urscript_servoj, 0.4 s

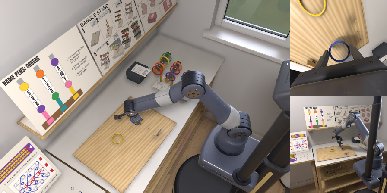R joints -25 49 72 -24 60 -31, 578 156 893, 17 -32 -93, 91 -31 27, 66. Torso joints 488. Base. Camera 90 815 2078, 34 -54 -77, -85 -53 0
servoj([-0.4390, 0.8637, 1.2500, -0.4251, 1.0482, -0.5485])
rq_move(102)
set_torso([0.488])
set_base([0.000, 0.000, 0.0000])

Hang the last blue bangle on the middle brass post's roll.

servoj([-0.3496, 0.8073, 1.4062, -0.7666, 1.1452, -0.5581])
rq_move(125)
set_base([0.000, 0.000, -0.0001])
